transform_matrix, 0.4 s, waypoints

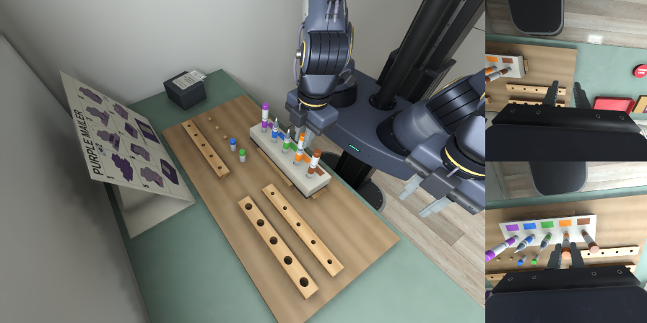R 399 14 165, 0 0 -100, 6 100 0, 17. L 388 274 218, 0 0 -100, 6 100 0, 30. Camera 742 252 611, -33 -50 -80, -80 59 -4
right matrix: -0.998 0.061 -0.004 0.399 0.061 0.998 -0.002 0.014 0.004 -0.003 -1.000 0.165; gripper: 0.017
left matrix: -0.998 0.061 0.002 0.388 0.061 0.998 -0.002 0.274 -0.002 -0.001 -1.000 0.218; gripper: 0.030

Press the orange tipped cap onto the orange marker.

right matrix: -0.998 0.061 -0.003 0.398 0.061 0.998 -0.002 0.014 0.003 -0.002 -1.000 0.146; gripper: 0.000
left matrix: -0.998 0.061 0.002 0.388 0.061 0.998 -0.001 0.274 -0.002 -0.001 -1.000 0.218
